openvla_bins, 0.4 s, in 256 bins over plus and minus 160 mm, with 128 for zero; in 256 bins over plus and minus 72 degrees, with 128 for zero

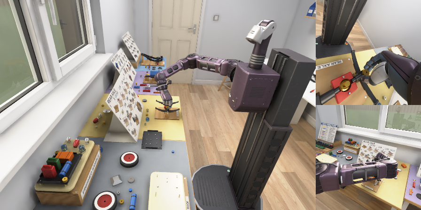R 65 10 1260, -3 87 50, 47 45 -76, 17, tips 13 23 105, 20 53 106, 6 54 106, -8 34 55, -18 33 50. Base. Camera 734, 3 -86 -50

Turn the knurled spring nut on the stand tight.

128 128 128 127 163 148 0 129 137 125 127 123 126 127 124 126 128 128 125 128 128 126 128 128 128
